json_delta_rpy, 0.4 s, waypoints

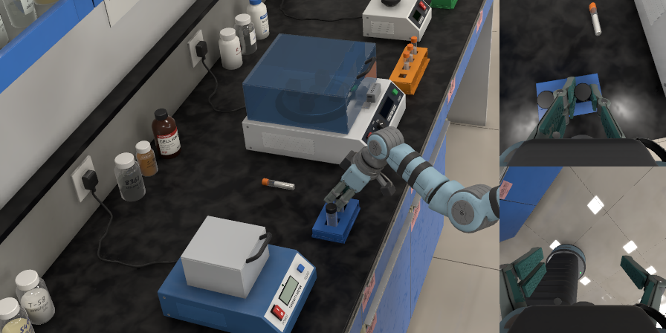R 553 -212 139, 0 0 -100, 0 -100 0, 120. L 556 505 60, 44 31 -84, 58 -81 0, 24. Camera -807 1111 1329, 76 -22 -61, -37 -92 -12

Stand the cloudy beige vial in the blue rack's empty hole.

{"right": {"position": {"x": -0.3, "y": -0.2, "z": 0.2}}, "left": {"position": {"x": -0.3, "y": -0.2, "z": -0.3}, "grip": 0.29}}
